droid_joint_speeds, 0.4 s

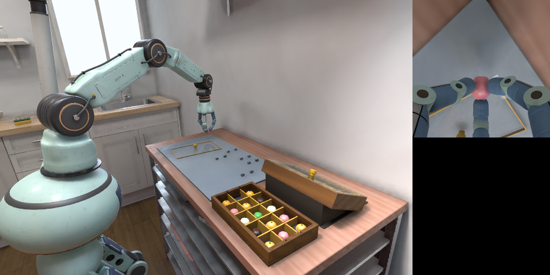R joints -23 52 61 -4 60 94, 581 254 73, 0 0 -100, 35 -94 0, 17, tips 0 -16 146, 14 8 147, -15 8 146. Torso joints 279. Base. Camera 28 -789 425, 44 84 -32, 87 -48 -8

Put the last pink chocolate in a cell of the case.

[0.28, -0.41, 0.80, 0.02, -0.40, -0.53, 0.99, 0.000, 0.000, 0.000, 0.000, 0.000, 0.000, 0.000, 0.000, 0.000, 0.000, 0.000, 0.000, 0.000]
